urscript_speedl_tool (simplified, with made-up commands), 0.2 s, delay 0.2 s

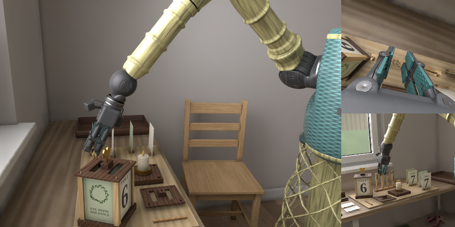R -244 362 890, -43 90 -10, -23 0 97, 28. Base. Camera 1275, 1 26 96, 100 -3 0

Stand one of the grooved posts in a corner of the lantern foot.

speedl(in_tool([0.000, 0.000, 0.000, 0.00, 0.00, 0.00]), a=5)
rq_move(192)
set_base([0.000, 0.000, 0.00])
